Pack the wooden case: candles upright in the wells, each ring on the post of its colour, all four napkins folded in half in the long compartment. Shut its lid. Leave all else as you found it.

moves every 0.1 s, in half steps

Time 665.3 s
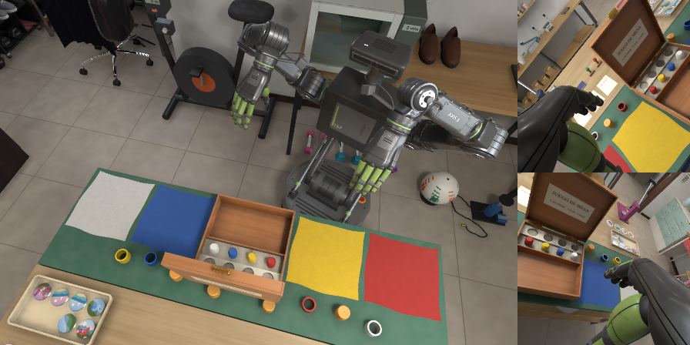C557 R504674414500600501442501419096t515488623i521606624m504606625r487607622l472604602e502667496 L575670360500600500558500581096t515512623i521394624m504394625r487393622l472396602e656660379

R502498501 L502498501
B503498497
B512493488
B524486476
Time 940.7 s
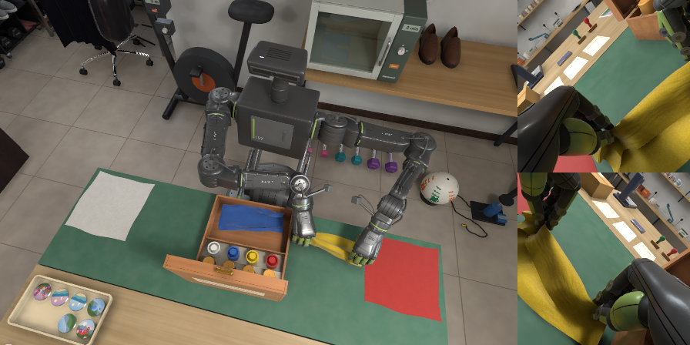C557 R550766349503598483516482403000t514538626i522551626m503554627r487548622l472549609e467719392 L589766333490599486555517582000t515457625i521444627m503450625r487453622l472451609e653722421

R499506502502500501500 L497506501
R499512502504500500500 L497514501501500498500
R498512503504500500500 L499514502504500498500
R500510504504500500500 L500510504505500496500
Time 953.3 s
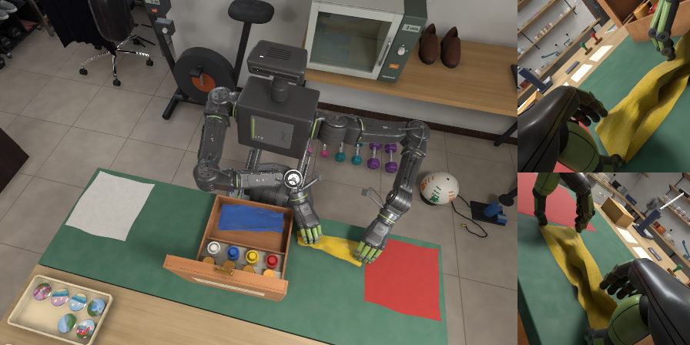C557 R556770358512596475539472412058t515511624i521583625m504583625r487584622l472586609e462729393 L598769341481595475557531576056t514488625i521417625m504417626r488416622l472414609e654726438

R499498509e505524503 L501502517t501508500
L500502512t501508500
Lt502508500
hold
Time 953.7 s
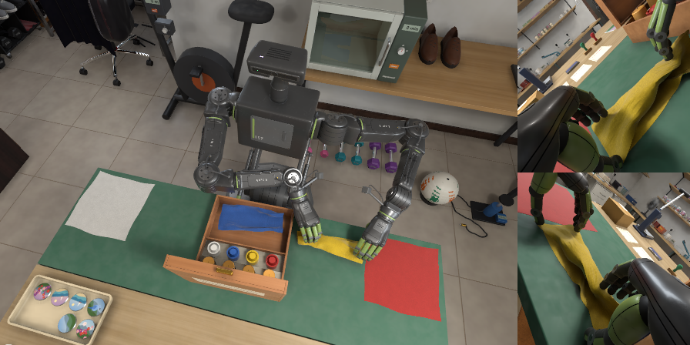C557 R556770360512596475539472412058t515511624i521583625m504583625r487584622l472586609e462732393 L598769343481595475557531576057t515489625i521417625m504417626r488416622l472414609e654727441

Lt502508500
R498496499t500507500i500494500m500494500r500494500l500495500
R501484498502500501500t500513500i500488500m500488500r500488500l500489500 Lt502508500
R505472499505500503500i500488500m500488500r500488500l500489500
R514470497510500503500t500508499i500497499m500498499r500495500l500495500 Lt502508499
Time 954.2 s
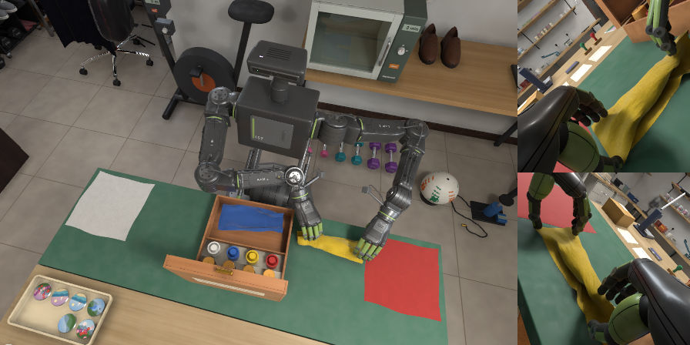C557 R557766359511597477540475412035t515522624i521572626m504572625r487572622l472575609e463730393 L598769343481595475557531576058t515490625i521417625m504417626r488416622l472414609e654727441

R520476491511500505500t500502500i500497500m500497500r500498500l500497500
R523482488513500506500t500507498i500494499m500497499r500494500l500494500e536460494
R524486487515500507500t501517496i500488498m500493499e538452495
R525488485515500507500t500503500i500498500m500499500r500500499l500501500e539462498
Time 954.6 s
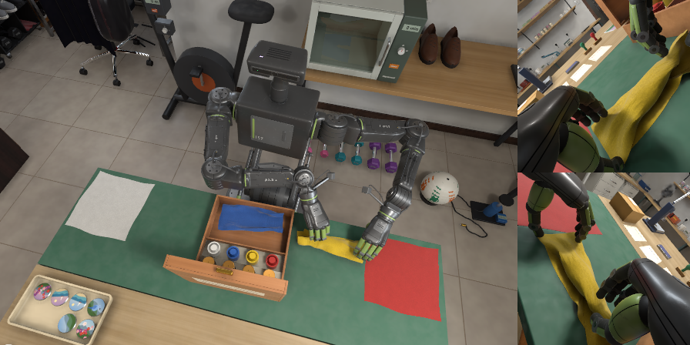C557 R562763357506599488541486410017t516534622i521564624m504568624r487567622l472569610e470723392 L598769343481595475557531576059t515491624i521417625m504417626r488416622l472414609e654727440

R527490486513500506500t500493502i500504501e545468499 Lt501506500
R527498486513502506500e547466503
R525506485513504506500e549482504
R519510488510506503500e542496504 Lt501505501
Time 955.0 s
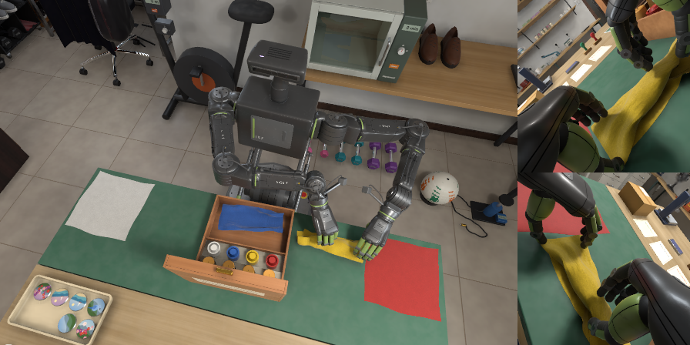C557 R568763354501600498539497408031t515524625i521570625m504570625r487570621l472573610e479717392 L598769343481595475557531576060t515492624i521417625m504417626r488416622l472414609e654726441

R514508492506504501500i500501500 Lt501504501
hold
R500500500
R498500499500500500500 Lt500504500
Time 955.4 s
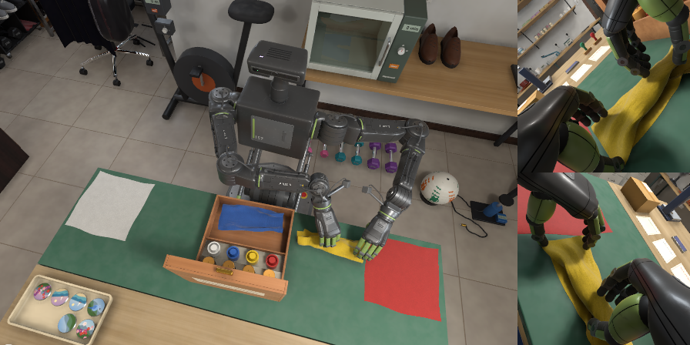C557 R569764353501600499538499408032t515523625i521570625m504570625r487570621l472573610e483717393 L599769343481595475557531576059t515491625i521417625m504417626r488416622l472414609e654727441

hold
hold
R499500502 Lt500503499
R499502502
R497502501502500501500
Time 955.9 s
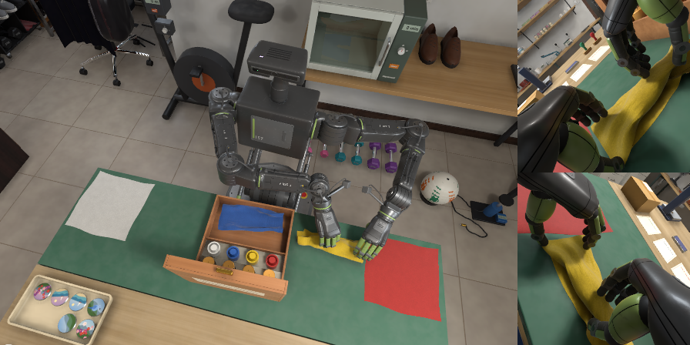C557 R569765353501600500538499408032t515523625i521570625m504570625r487570621l472573610e483717393 L599769343481595476557531576059t515491624i521417625m504417626r488416622l472414609e654727441

hold
Lt500502500
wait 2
L499492502
L499482502t500501501
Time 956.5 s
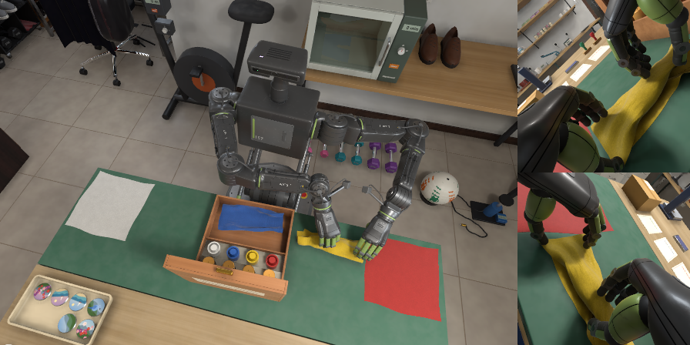C557 R569765353500600500538500408032t515523625i521570625m504570625r487570621l472573610e483717393 L599769344481595476557531576060t515492624i521417625m504417626r488416622l472414609e654727441

L498472499500502500500t500499501
L498472499501502498500t500498500
L499478502505504496500t500498500
L499484502506506494500
